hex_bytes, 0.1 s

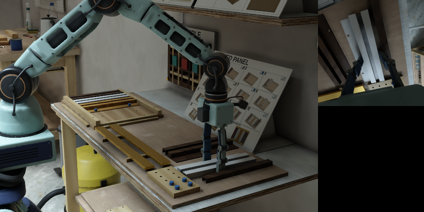R 160 519 1170, 1 100 0, 44 -1 -90, 61. Base. Camera 1418, 0 29 96, 100 0 0

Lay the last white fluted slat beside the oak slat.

800800800800800800B6A800800800
